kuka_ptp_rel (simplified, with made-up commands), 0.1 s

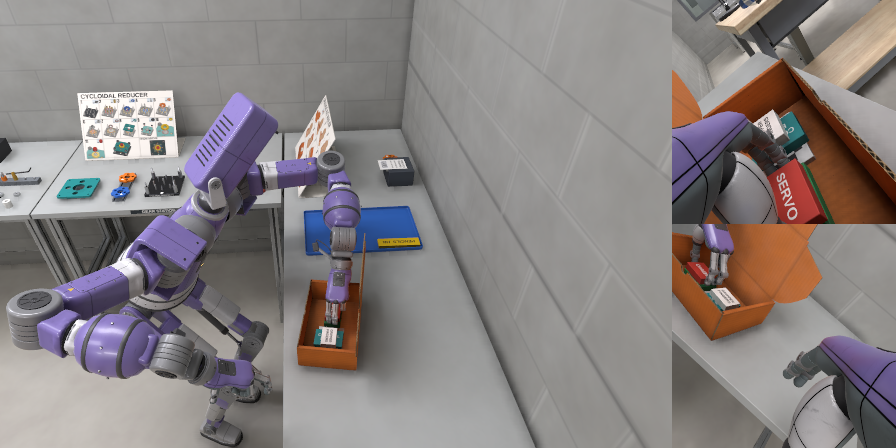R joints 91 120 -60 124 122 -49 -30, 349 -402 152, 0 0 -100, 87 50 0, 96, tips 15 -12 123, 24 106 124, 6 106 126, -10 40 66. L joints 125 34 -104 108 95 -41 -12, 466 -22 39, 0 0 -100, -16 99 0, 55, tips 15 -11 124, 24 -81 126, 6 -81 125, -10 -43 56. Torso joints 329. Base. Camera 700 -898 1093, -20 76 -62, 97 26 0

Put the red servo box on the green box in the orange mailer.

L: GRIP(40.9)
L: SET_thumb({thumb_x 0.0, thumb_y 9.0, thumb_z 1.0})
L: SET_index({index_x 0.3, index_y -4.6, index_z 0.3})
L: SET_middle({middle_x 0.0, middle_y -4.5, middle_z 1.5})
